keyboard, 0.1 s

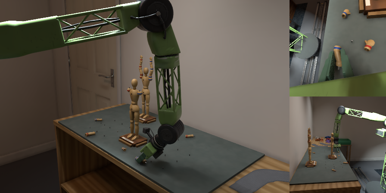R -20 629 1129, -54 76 35, 54 0 84, 18. Base. Camera 1487, 0 28 96, 100 -1 0

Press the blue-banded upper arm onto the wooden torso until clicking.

> x18
